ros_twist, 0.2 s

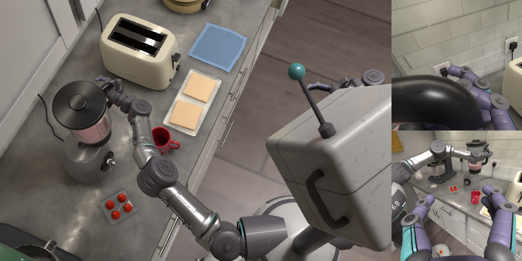R 359 -95 411, -13 98 -13, 99 14 1, 56, tips 0 -33 98, 8 35 98, -8 35 98. L 531 498 333, 73 68 0, 65 -69 -32, 0, tips 0 -4 90, 8 23 32, -8 25 30. Camera -180 317 1519, 40 -7 -92, -11 -99 3

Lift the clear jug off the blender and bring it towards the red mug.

right_twist: {linear: {x: 0.017, y: 0.082, z: 0.004}, angular: {x: -0.23, y: 0.10, z: -0.34}}
right_gripper: {position: 0.059}
right_thumb: {thumb_x: 0.000, thumb_y: 0.051, thumb_z: 0.008}
right_index: {index_x: 0.000, index_y: -0.029, index_z: 0.006}
right_middle: {middle_x: 0.000, middle_y: -0.029, middle_z: 0.006}
left_twist: {linear: {x: 0.007, y: -0.185, z: -0.006}, angular: {x: 0.18, y: 0.21, z: -0.36}}
left_gripper: {position: 0.000}
left_thumb: {thumb_x: 0.000, thumb_y: 0.000, thumb_z: 0.000}
left_index: {index_x: 0.000, index_y: 0.000, index_z: 0.000}
left_middle: {middle_x: 0.000, middle_y: 0.000, middle_z: 0.000}
